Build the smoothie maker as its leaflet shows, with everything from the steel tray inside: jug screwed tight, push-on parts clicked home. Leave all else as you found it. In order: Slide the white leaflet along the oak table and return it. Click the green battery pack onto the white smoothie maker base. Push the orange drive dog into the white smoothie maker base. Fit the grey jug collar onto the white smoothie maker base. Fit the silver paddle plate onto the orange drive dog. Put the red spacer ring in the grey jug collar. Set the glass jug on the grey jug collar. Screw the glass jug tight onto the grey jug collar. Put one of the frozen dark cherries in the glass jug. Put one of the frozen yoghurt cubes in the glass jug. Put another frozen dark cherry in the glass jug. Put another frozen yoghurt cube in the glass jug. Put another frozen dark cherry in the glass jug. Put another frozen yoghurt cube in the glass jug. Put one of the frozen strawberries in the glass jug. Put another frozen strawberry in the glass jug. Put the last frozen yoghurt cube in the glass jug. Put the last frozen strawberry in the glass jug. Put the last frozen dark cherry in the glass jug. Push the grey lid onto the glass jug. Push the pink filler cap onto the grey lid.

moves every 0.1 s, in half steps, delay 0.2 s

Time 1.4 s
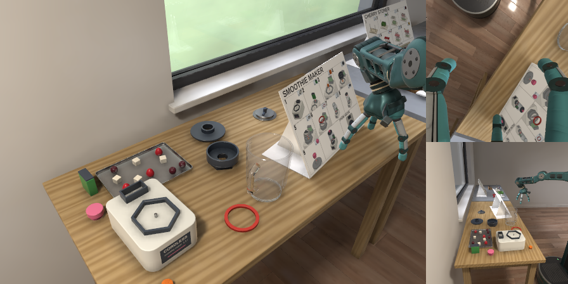C537 R607639434500600500436500577148t500416653i573542653m427542653e596561384

hold
R495502504500494500500
R485504509500484500500
R465506516500468503500t500501500i499499500m501499500
R446508524502450504500t500510503i487492504m513492504
R422508526503438502500t500503500i498499500m502499500
R413502521503442500500t500508502i490494503m510494503
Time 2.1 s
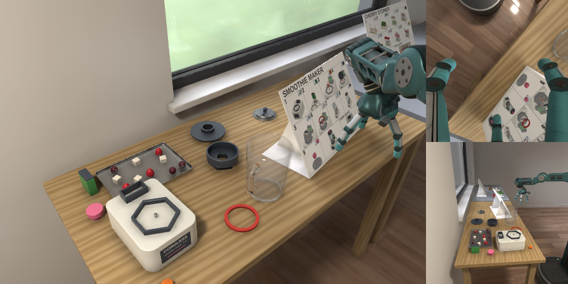C537 R604640435499600500427499568148t500416653i572542653m427542653e593565384

R439496511503464500500t500518503i477487503m523487503
Rt500501500i498499500m503499500
Rt500492497i510506496m490506496
R504500501500500500500
hold
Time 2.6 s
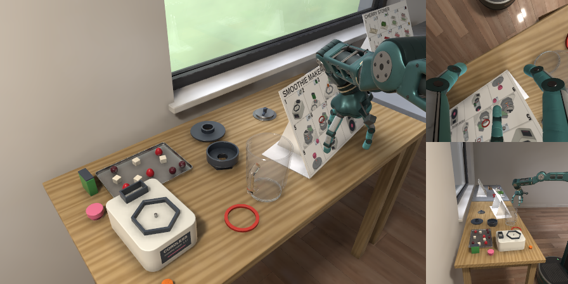C537 R588640439498600501407498536116t500430656i556532657m445532657e583561383

hold
hold
hold
B500500499
B500500490
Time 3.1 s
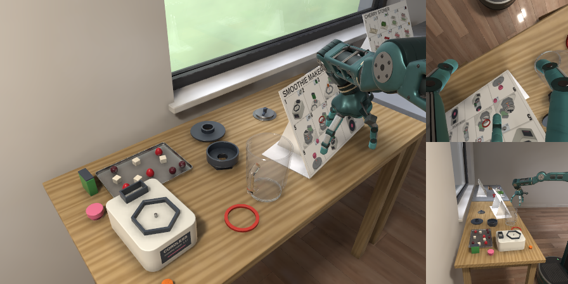C537 R589640440498600501407498536145t500419652i570540652m430540652e583561383

B500500473
R503500500 B500500455
R504500501 B500500442
R506500502 B500500434
B500500431
